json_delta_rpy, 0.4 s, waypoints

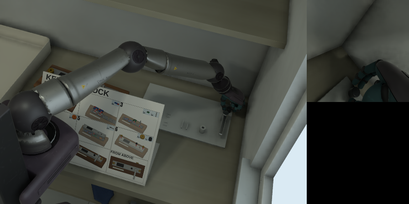R 695 -434 828, 0 0 -100, 51 -86 0, 26, tips 15 26 124, 23 68 126, 6 68 125, -10 40 66, -21 40 59. Base. Camera -408 -542 1938, 63 26 -73, 46 -88 9

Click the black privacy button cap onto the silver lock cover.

{"arm": {"position": {"x": -0.5, "y": 0.4, "z": -0.1}, "grip": 0.17, "thumb": {"thumb_x": 0.0, "thumb_y": 4.0, "thumb_z": 0.0}, "index": {"index_x": 0.0, "index_y": -6.0, "index_z": 0.0}, "middle": {"middle_x": 0.0, "middle_y": -5.0, "middle_z": 0.0}, "ring": {"ring_x": -0.1, "ring_y": -0.1, "ring_z": 0.0}, "little": {"little_x": 0.3, "little_y": 0.0, "little_z": 0.0}}}
